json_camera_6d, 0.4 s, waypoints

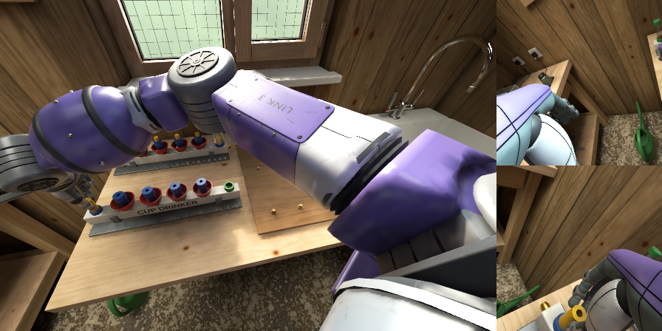R -408 92 447, 0 72 69, -69 -50 52, 15, tips 14 31 124, 24 61 125, 6 60 125, -10 43 56. L -476 170 16, 0 72 70, 69 50 -52, 96, tips 15 12 123, 21 -106 124, 4 -106 125, -13 -107 122. Base. Head -44 44. Camera 474, 0 -72 -70
{"right": {"position": [-0.408, 0.092, 0.447], "rotation": [-0.727, 0.477, -0.493, -0.686, -0.505, 0.524], "gripper": 0.015, "thumb": [0.014, 0.031, 0.124], "index": [0.024, 0.061, 0.125], "middle": [0.006, 0.060, 0.125], "ring": [-0.010, 0.043, 0.056]}, "left": {"position": [-0.476, 0.170, 0.016], "rotation": [0.721, -0.483, 0.497, 0.693, 0.500, -0.519], "gripper": 0.096, "thumb": [0.015, 0.012, 0.123], "index": [0.021, -0.106, 0.124], "middle": [0.004, -0.106, 0.125], "ring": [-0.013, -0.107, 0.122]}, "base": [0.000, 0.000, 0.000], "head": [-0.765, 0.769]}

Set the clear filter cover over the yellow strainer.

{"right": {"position": [-0.396, 0.063, 0.429], "rotation": [-0.727, 0.477, -0.493, -0.686, -0.505, 0.524], "gripper": 0.039, "thumb": [0.014, 0.017, 0.124], "index": [0.024, 0.076, 0.125], "middle": [0.006, 0.076, 0.125], "ring": [-0.010, 0.042, 0.061]}, "left": {"position": [-0.476, 0.170, 0.016], "rotation": [0.721, -0.483, 0.497, 0.693, 0.500, -0.519], "gripper": 0.096, "thumb": [0.015, 0.012, 0.123], "index": [0.021, -0.106, 0.124], "middle": [0.004, -0.106, 0.125], "ring": [-0.013, -0.107, 0.122]}, "base": [0.000, 0.000, 0.000], "head": [-0.764, 0.768]}
